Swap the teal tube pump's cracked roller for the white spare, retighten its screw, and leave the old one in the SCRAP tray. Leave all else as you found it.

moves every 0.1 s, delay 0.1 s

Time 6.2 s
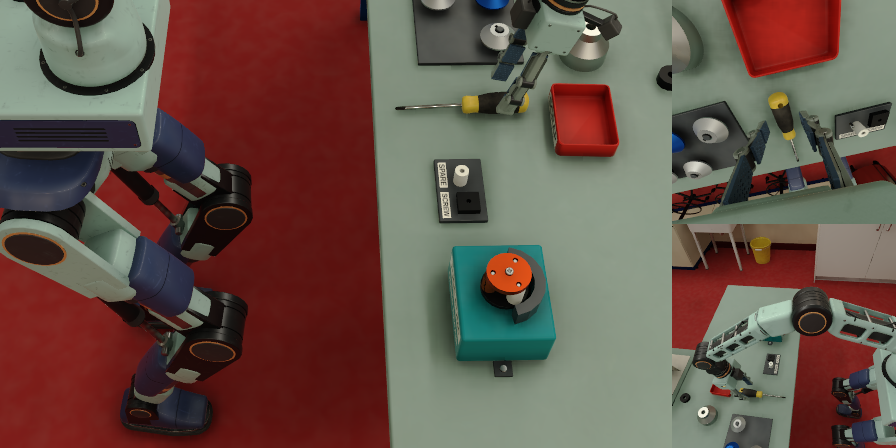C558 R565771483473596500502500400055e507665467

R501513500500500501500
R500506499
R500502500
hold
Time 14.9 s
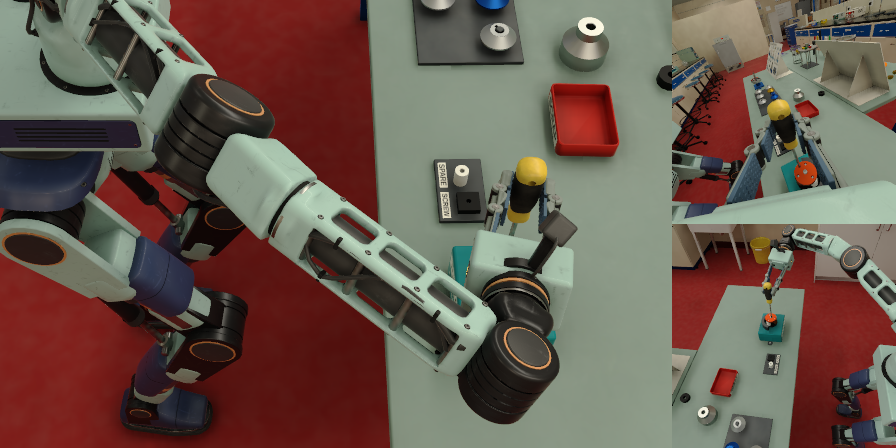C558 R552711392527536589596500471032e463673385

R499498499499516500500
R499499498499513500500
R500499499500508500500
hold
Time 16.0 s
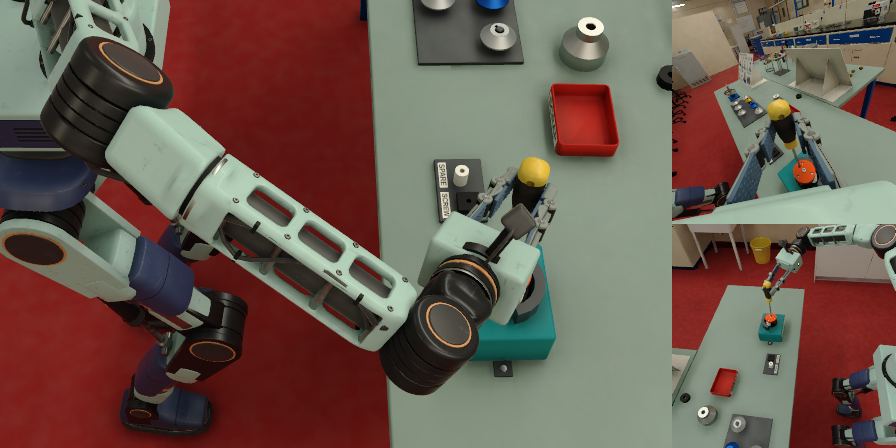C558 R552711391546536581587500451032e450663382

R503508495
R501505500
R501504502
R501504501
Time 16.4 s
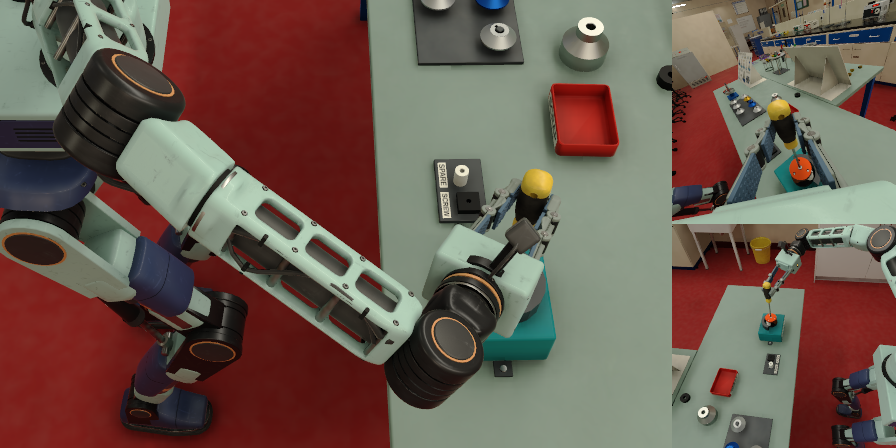C558 R553713390546536581587500451032e451665382

R501506501
R500507501
hold
hold
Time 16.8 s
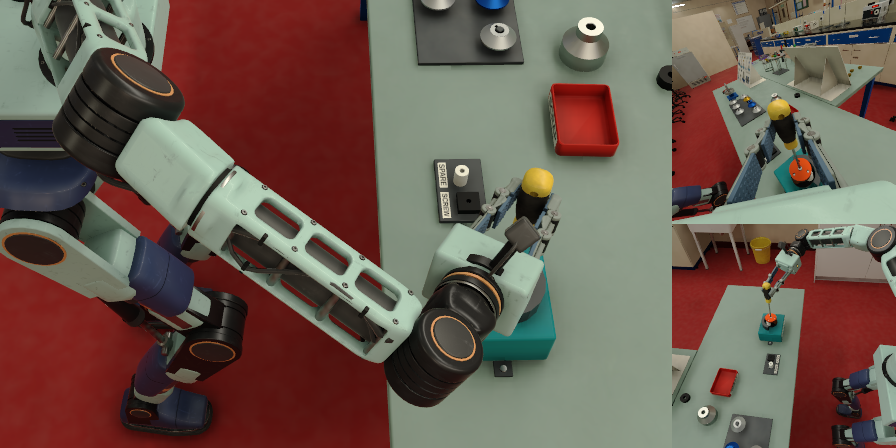C558 R553713390546536581587499450032e451665382

hold
R500507501497500503500
R500507501494500504500
R500506500489500507500
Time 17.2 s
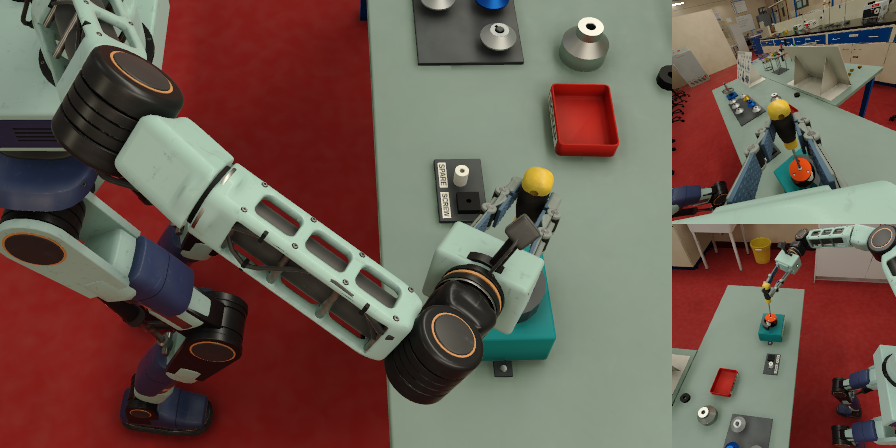C558 R553713391546539580587499451032e451663383

R500505498485500510500
R500505498482500511500
R500504499481500510500
R500504499482500510500
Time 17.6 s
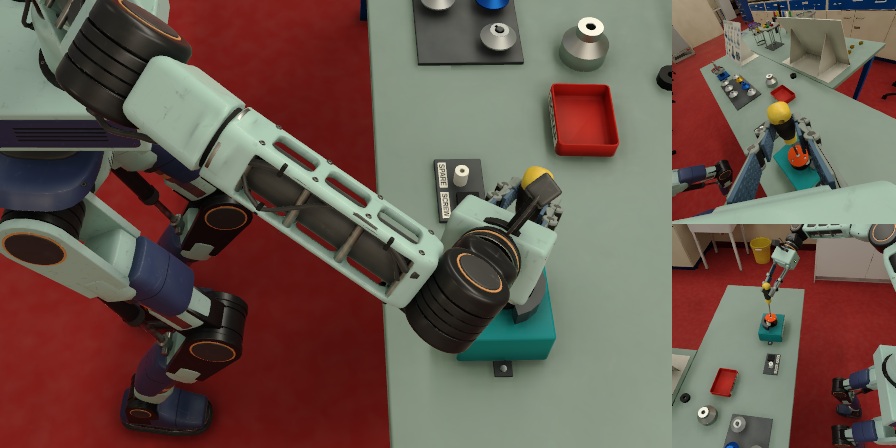C558 R553713391540558571587500451032e454655388

R501504499482500510500
R500504499482501510500
R500504499482501510500
R500504499482500510500
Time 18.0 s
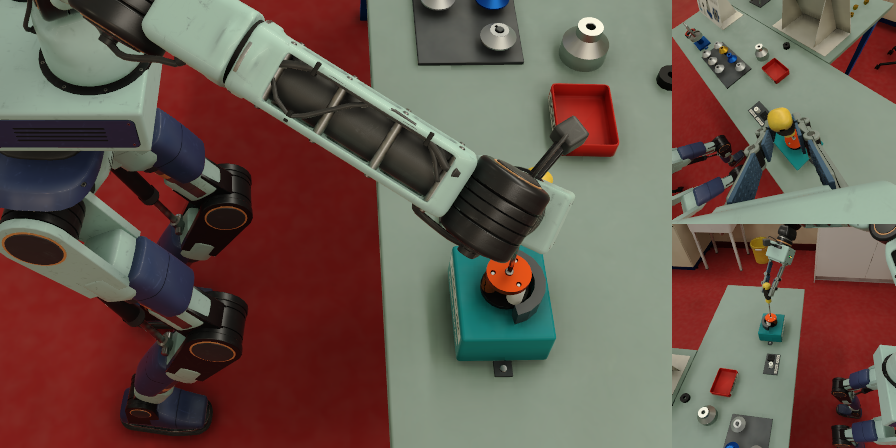C558 R553712391529581551587500451031e459641400

R501504499483500510500
R501504500483500510500
R501504500482500510500
R500504500482500510500
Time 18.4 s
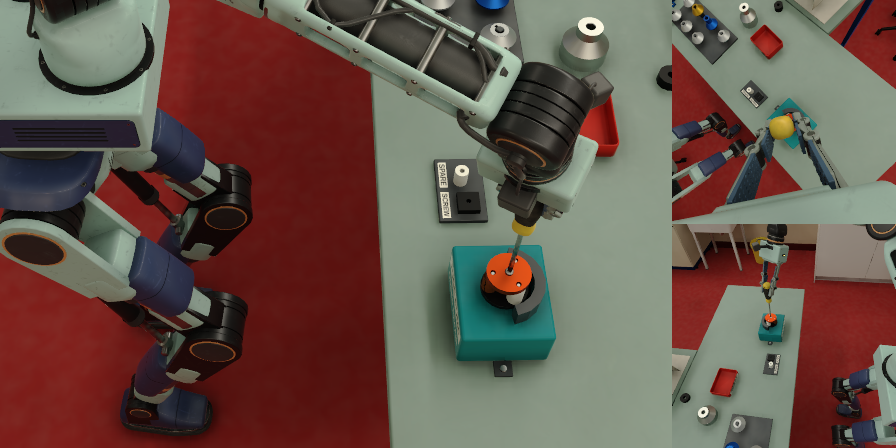C558 R554711392518593532587500451031e463636408

R500504500482500510500
R501505500483500510500
R501504500484500509500
R500504499487500507500
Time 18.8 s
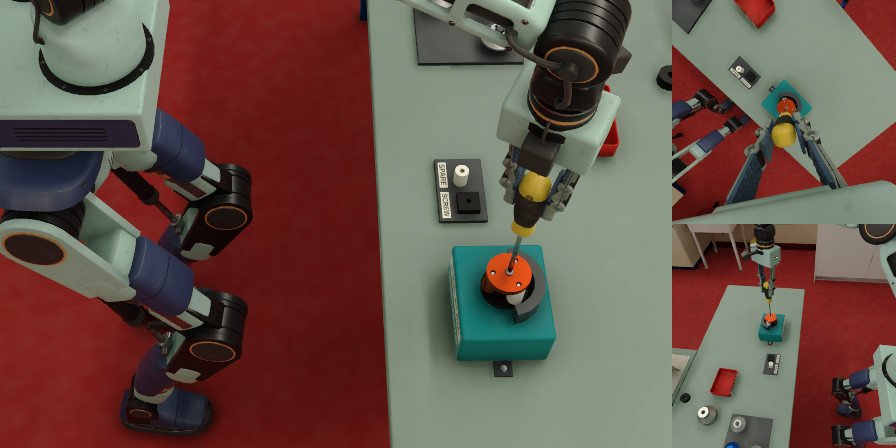C558 R555711393505600509587500451031e470632418

R500503499491500505500
hold
R499503499498500501500
hold
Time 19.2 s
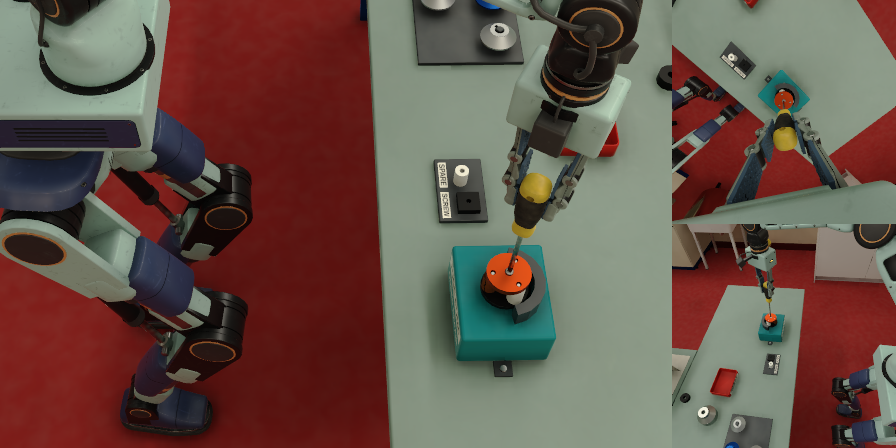C558 R555711393499600499587500451031e473631423

hold
hold
R500503497501477501500e498505491
R501503496502454500500
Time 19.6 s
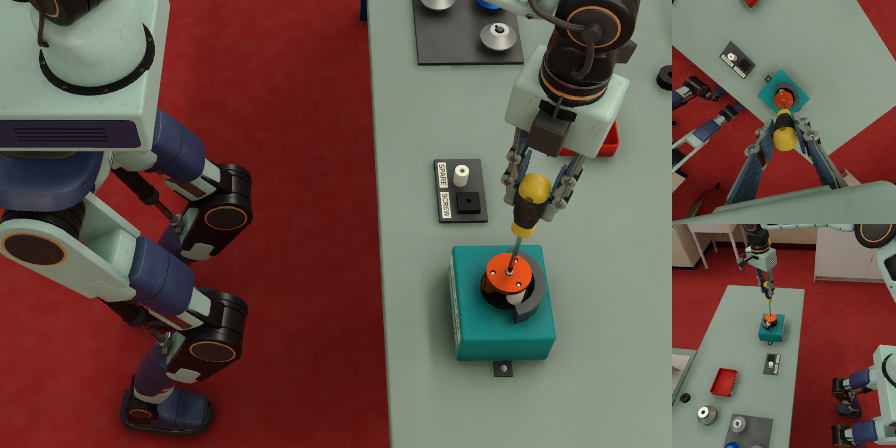C558 R555711393500600498589500455031e473631424

R501503497502446500500
R502503499501444500500
R503502500500444500500e499508488
R503502500501444500500
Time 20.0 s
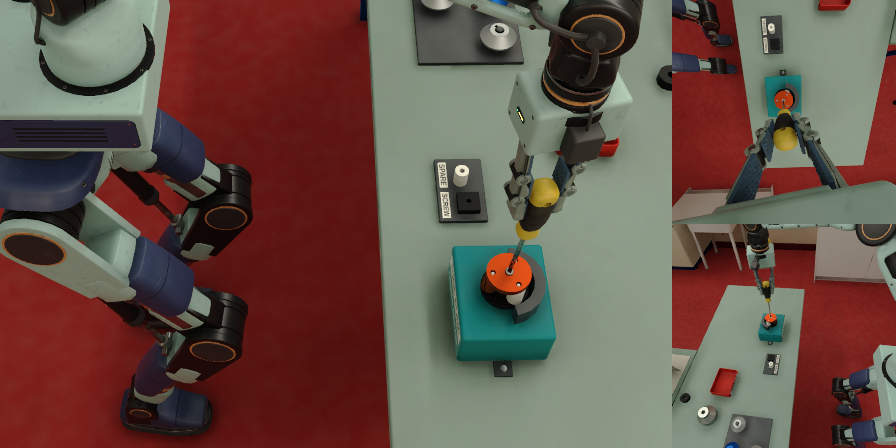C558 R556712392500600499590500543031e472634417

R502502500501445500500
R502502501501444500500
R501502501500444500500e498507489
R501502501500444500500
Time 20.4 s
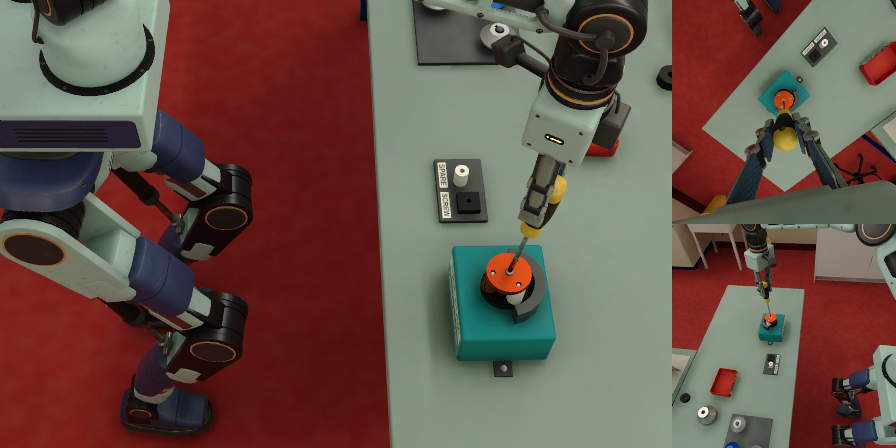C558 R556712393500600500538500592031e471636415

R500502501501445500500
R500502501500444500500
R500502502500445500500e497506490
R500502501500444500500
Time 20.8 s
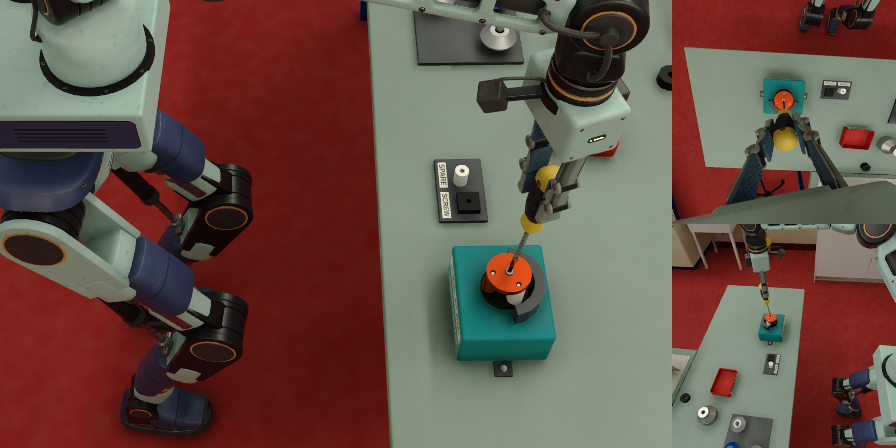C558 R556712394500600500449500586031e470640410

R499502501500444500500
R498501500500445500500
R498501500500444499500e495507488
R498501500500444499500
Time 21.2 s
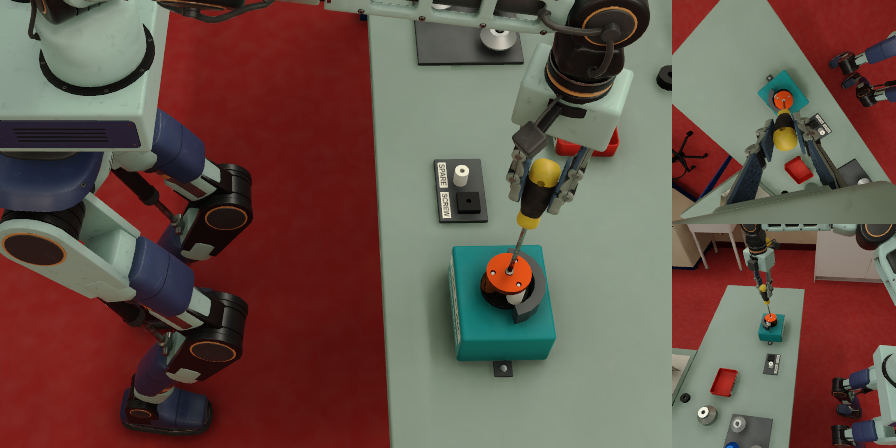C558 R556712395499600500404499529031e469642407

R498501499501445499500
R499501499500449500500
R500497500500469500500
R500494500500492499500
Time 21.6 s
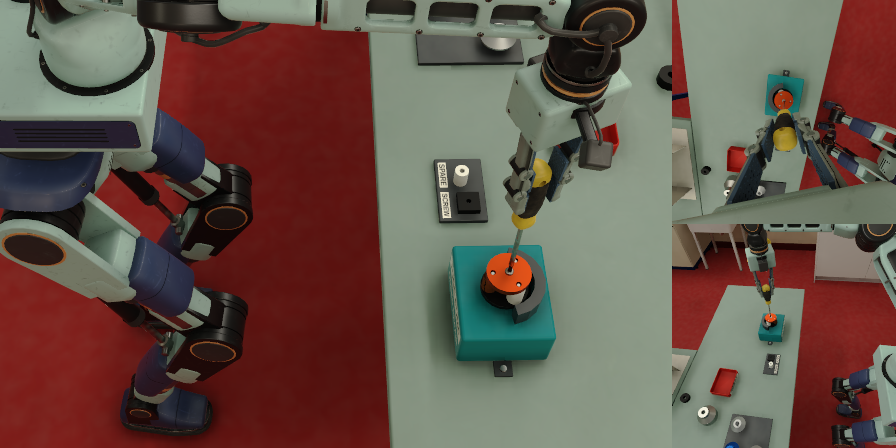C558 R555712395499600500411499455031e468645403

R501494500500523499500e499497502
R502498500499547500500e502495506
R503500499499557500500
R503500499499559500500
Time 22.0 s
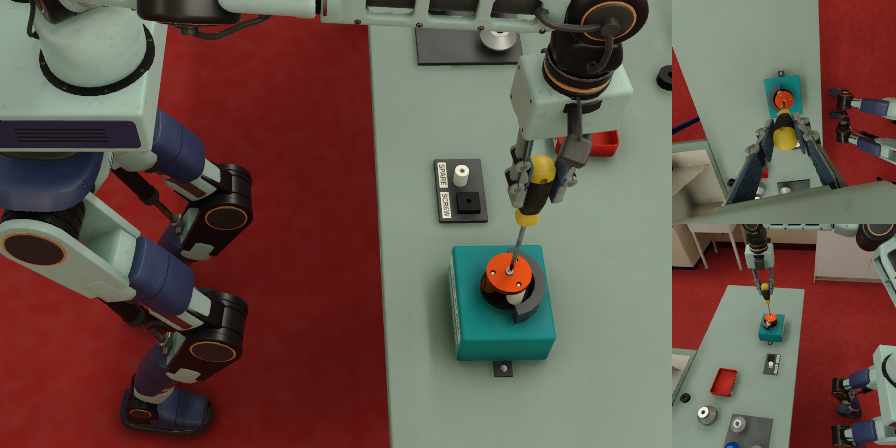C558 R556710394500600500400500507031e468642405

R502499498500559500500e503494509
R502500499500558499500
R501500498499559500500
R500499498499560500500e504495509
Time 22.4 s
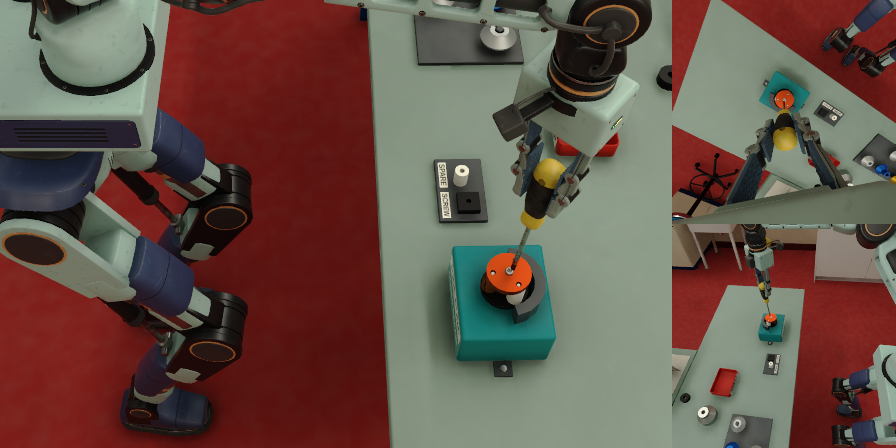C558 R556710394500600500434500576031e469640408

R501500497499558500500
R499500496500559500500
R499499498500560500500
R498499498499559500500e501494508
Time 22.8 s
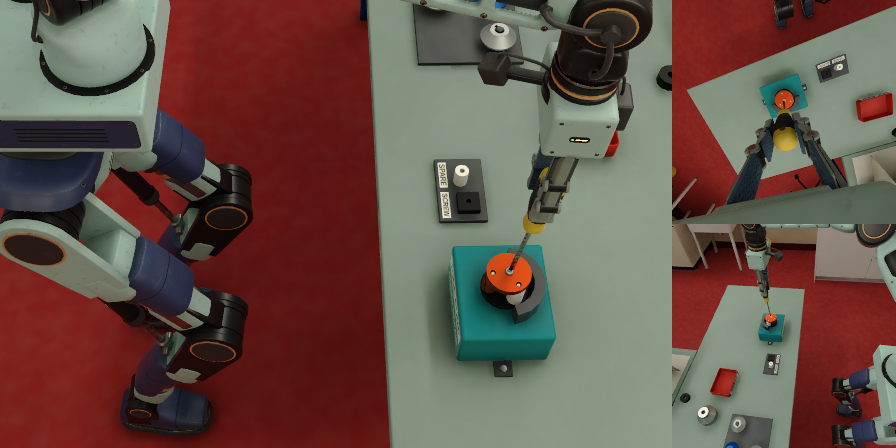C558 R556710393500600500529500596031e471637414

R498500498499559500500
R497501498499559500500
R497499499499558500500
R497499500499560500500e500494508
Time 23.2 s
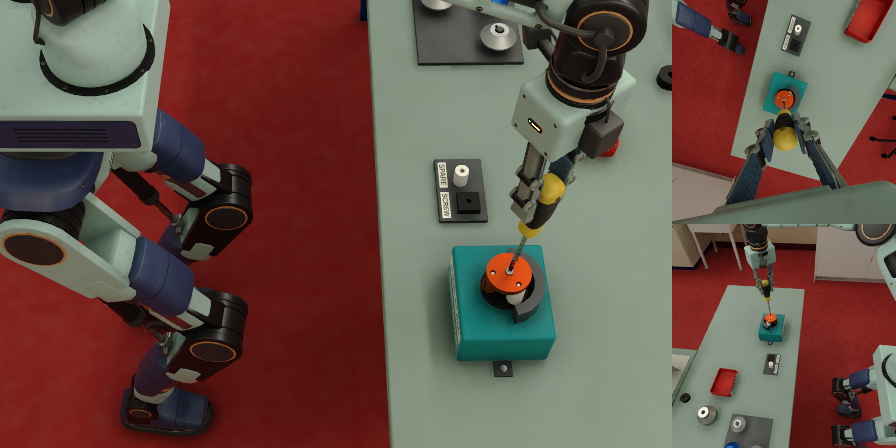C558 R555710392500600500592500539031e472634418

R497500500499560500500
R497500501499559500500
R498500502499559499500
R498499502499559499500
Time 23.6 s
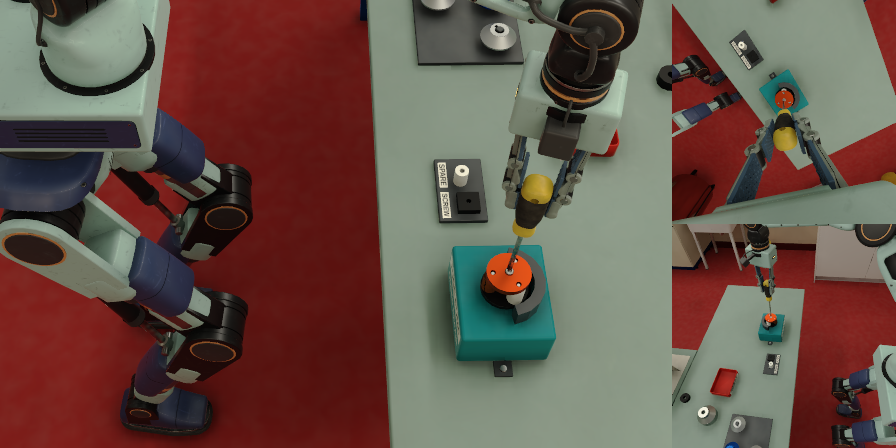C558 R554710392500600500592500462031e472632421

R498499502500559500500e502496509
R499500502500555500500
R500500501499534500500
hold
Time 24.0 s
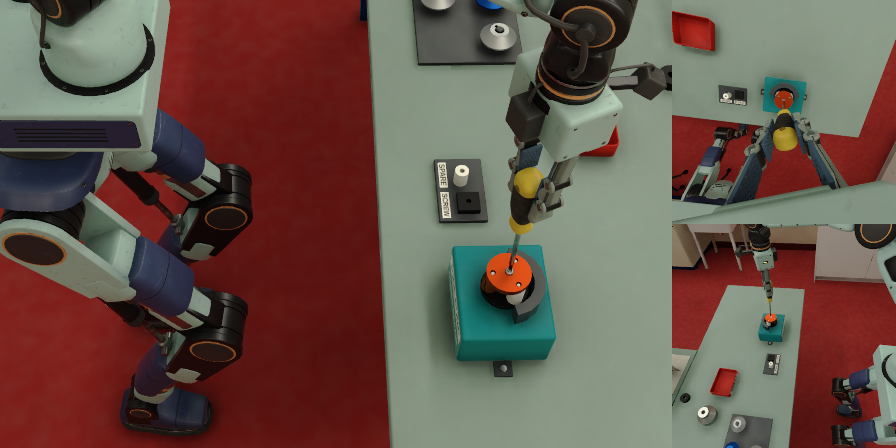C558 R554710393500600500532500405031e473630426

hold
hold
R500504500501500500500
R500508500501496500500
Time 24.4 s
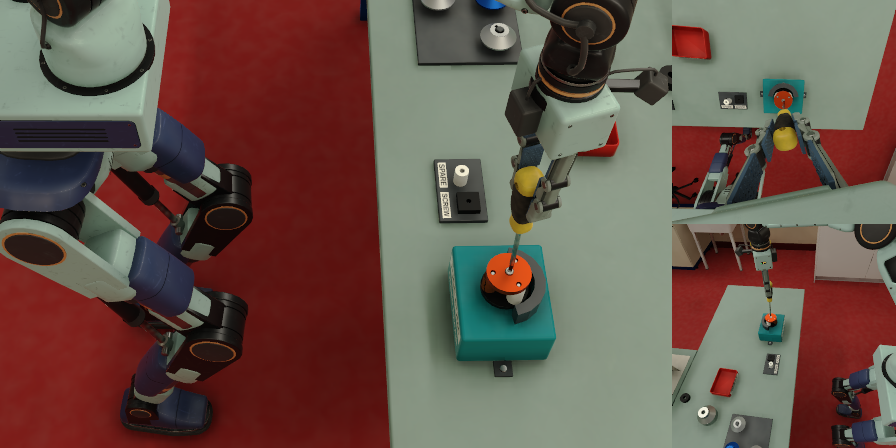C558 R554710393500600500531499405031e473630427

R500506499500475500500
R500503498500453500500
R501502497500443500500e497506486
R502502497501441500500
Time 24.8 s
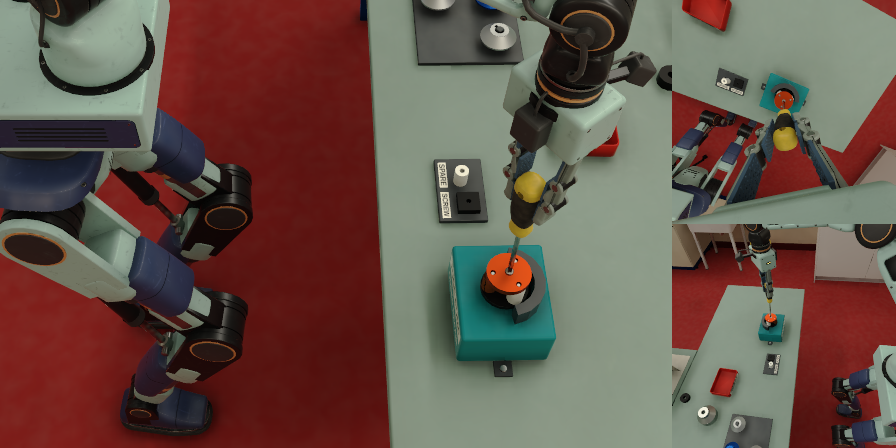C558 R554712393500600500570500429031e473630425

R502502497501440500500
R502502498500440500500
R503502499500440500500e498506488
R503502499500441500500
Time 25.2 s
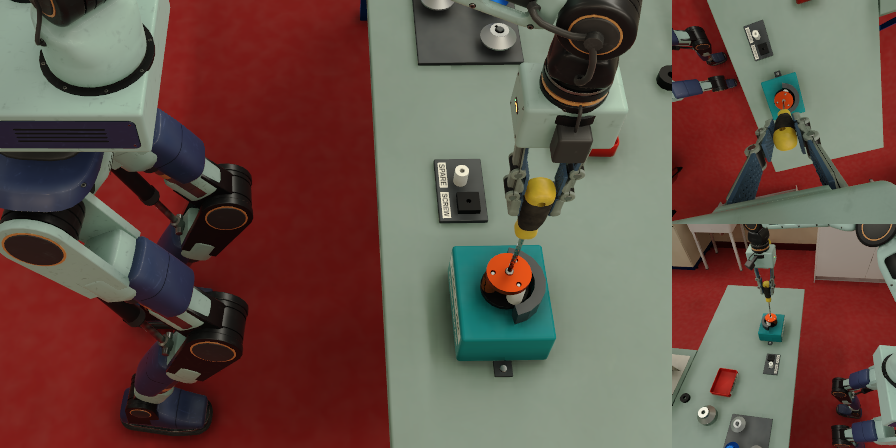C558 R555712392500600500598500521031e472634418

R503502499501440500500
R502502500500440500500
R502502501500439500500e497507488
R502502501500439500500
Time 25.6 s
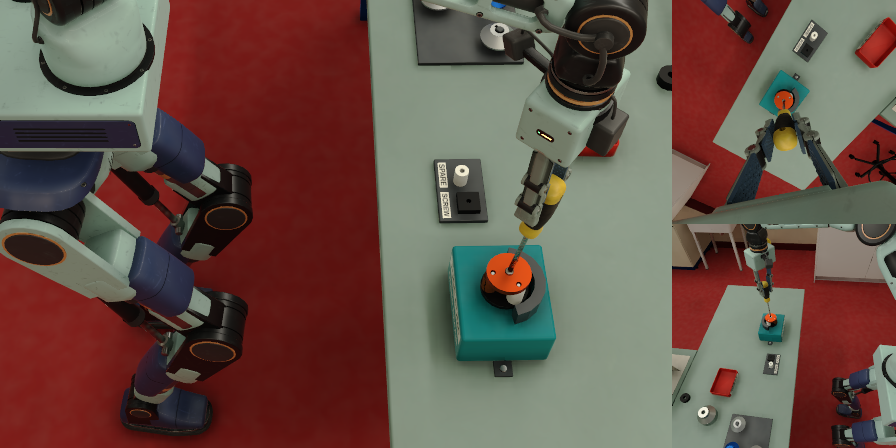C558 R556712393500600500555500584031e472636415

R501502501501440500500
R501502501500441500500
R500502502500440500500e496508489
R500502501500441500500
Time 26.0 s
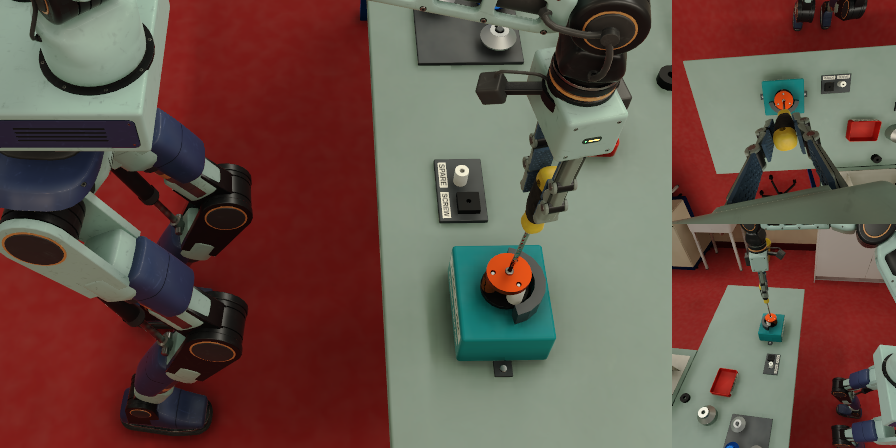C558 R557712394499600500458500591031e471640410

R499502501501441499500
R499502501500439499500
R499502501500439499500e495507489
R499502500500440500500
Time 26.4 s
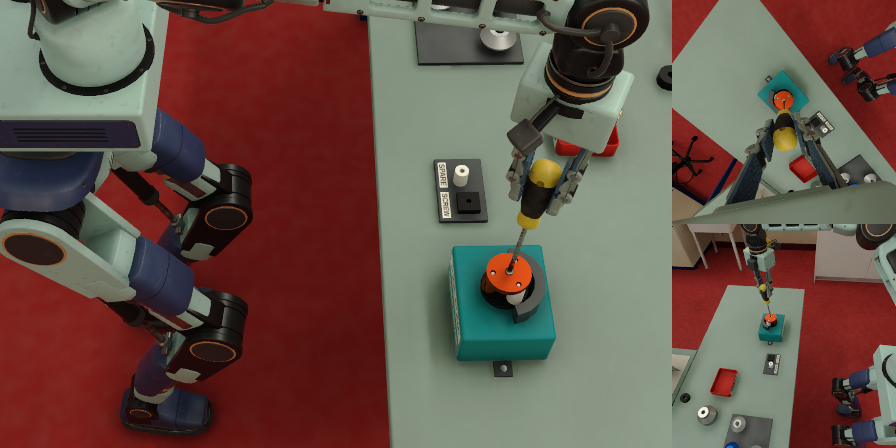C558 R556712395499600500403499524031e469643406

R498502499501440500500
R498501499501444499500e494508489
R499498499500466499500
R500495499500491499500
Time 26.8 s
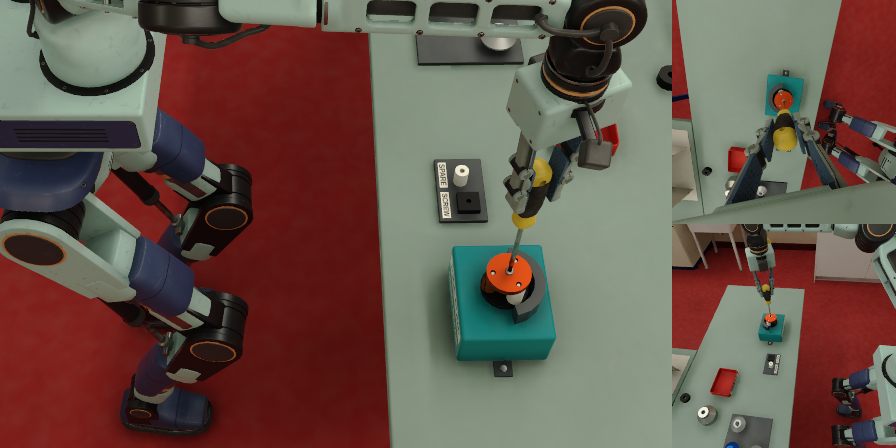C558 R555711394499600500412499453031e468646402

R502494500499522499500
R502497500499546500500
R503499500500556500500e504494508
R503500499500558500500
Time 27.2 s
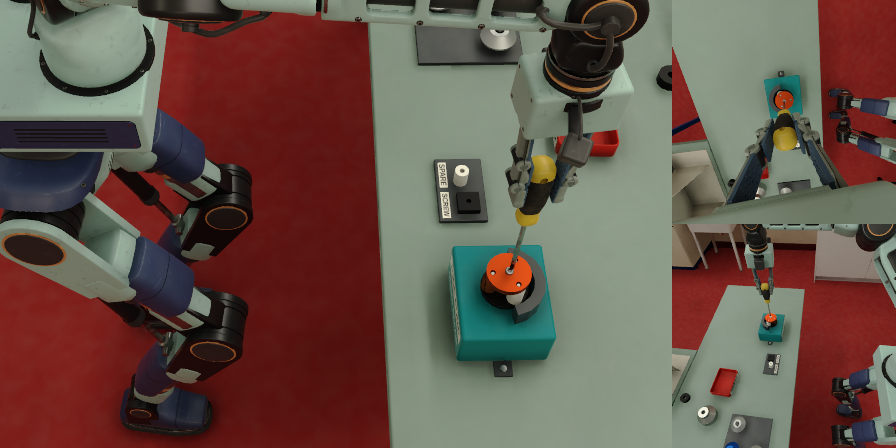C558 R556710395500600500400500496031e468643405

R502500498499559500500
R502500499499559500500e502494508
R501499498499559499500
R500499496499560500500
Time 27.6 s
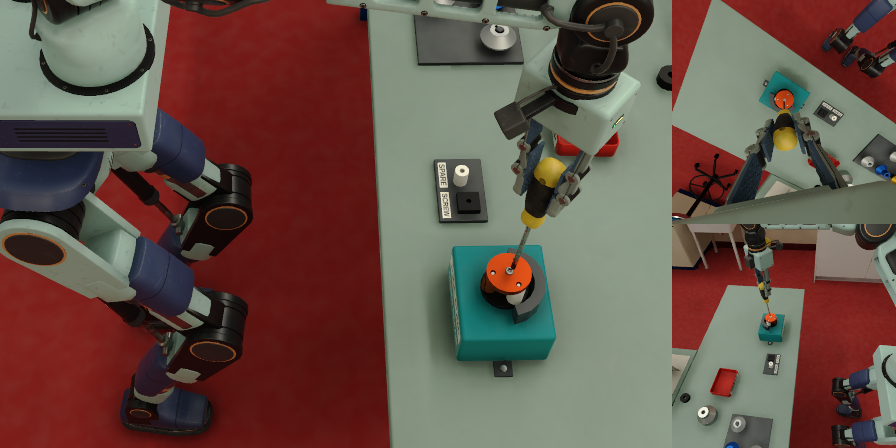C558 R557710394500600500444500583031e470640409

R500500498500558500500
R500500498500558500500e502495507
R498500497499560500500
R498500497499559500500
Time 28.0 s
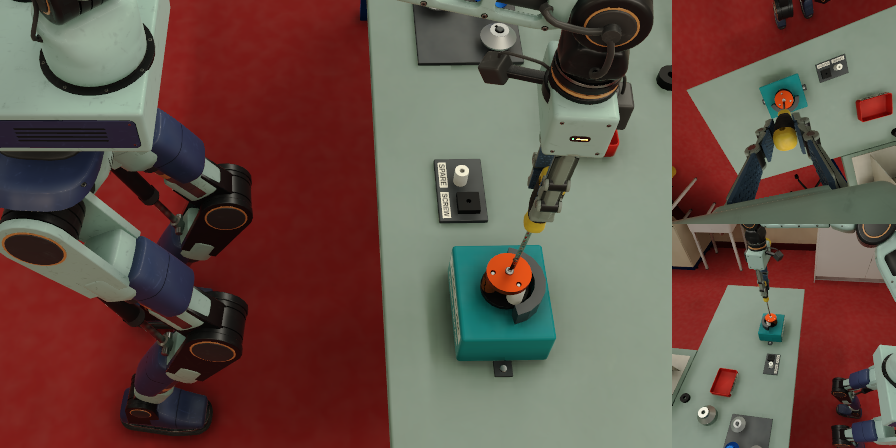C558 R557710393500600500518500598031e471638412

R498499499499559500500
R498499499499559500500e500495508
R497500499499558499500
R497500499500559499500
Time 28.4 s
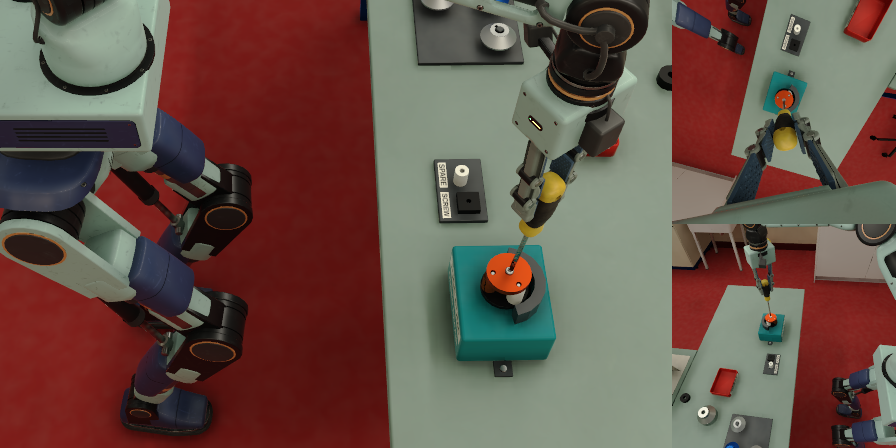C558 R555710392500600500592500538031e471634417

R497499500500559500500
R497500501499559500500
R498500502499559500500e501495509
R498499502499559500500
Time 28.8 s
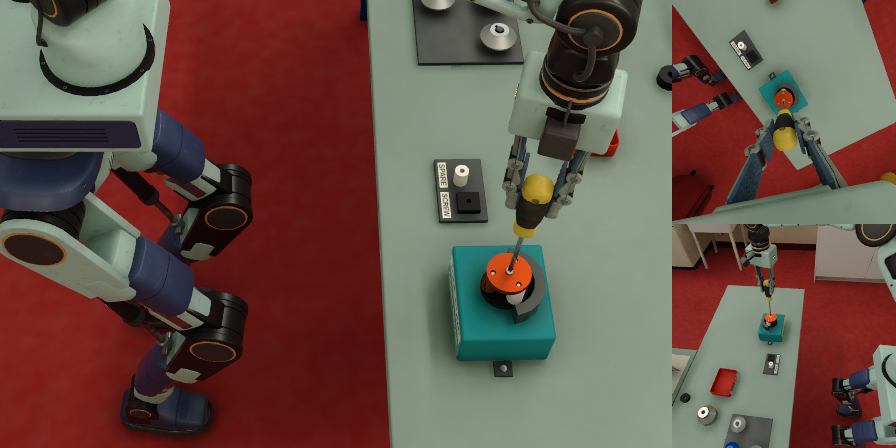C558 R555710392500600500592500461031e472632421

R498500501500559500500
R499500503500556500500
R500499502499534500500
R500500500499512500500
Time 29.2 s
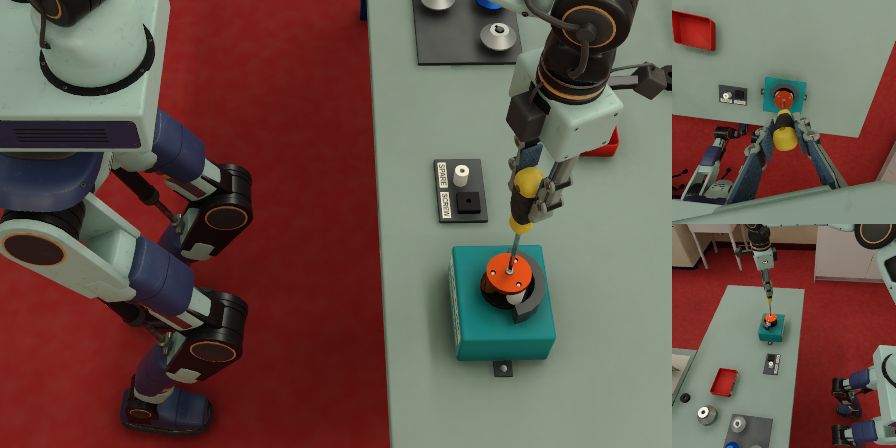C558 R554710393500600500532500405031e473630426

R500500500500502500500
hold
R500500500
R500504500
